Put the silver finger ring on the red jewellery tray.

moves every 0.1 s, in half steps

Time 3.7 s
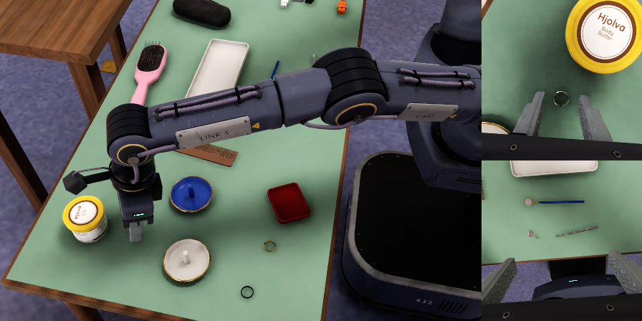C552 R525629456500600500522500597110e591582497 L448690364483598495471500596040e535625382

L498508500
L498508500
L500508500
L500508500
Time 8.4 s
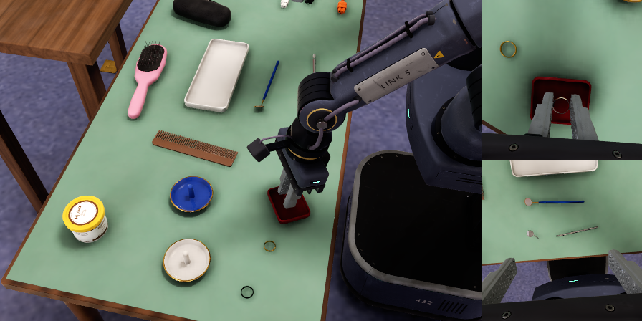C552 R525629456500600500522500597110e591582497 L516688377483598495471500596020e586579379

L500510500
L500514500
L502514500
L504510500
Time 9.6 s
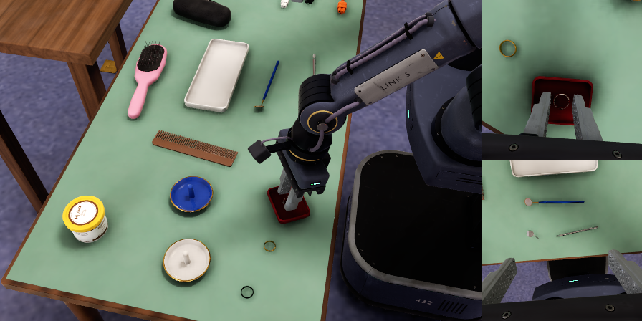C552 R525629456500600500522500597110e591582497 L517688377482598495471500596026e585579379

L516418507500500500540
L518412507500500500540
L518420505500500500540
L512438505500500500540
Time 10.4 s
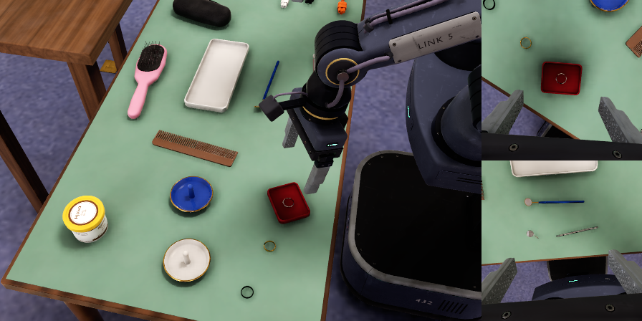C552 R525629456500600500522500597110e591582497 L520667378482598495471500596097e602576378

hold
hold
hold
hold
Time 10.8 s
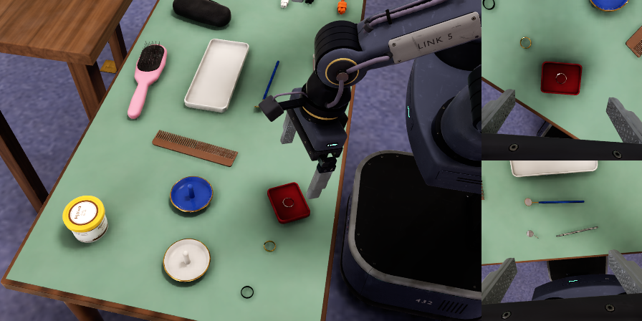C552 R525629456500600500522500597110e591582497 L520667378482598495471500596110e602576378

hold
hold
hold
hold
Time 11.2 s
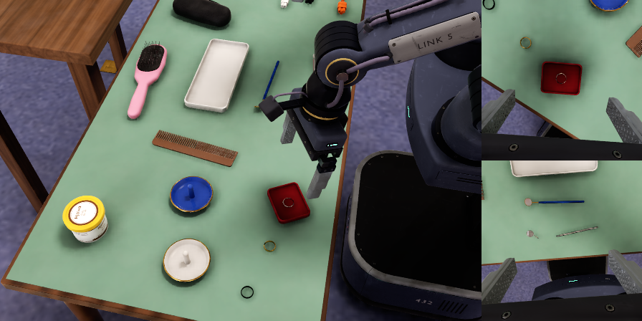C552 R525629456500600500522500597110e591582497 L520667378482598495471500596110e601576378

done
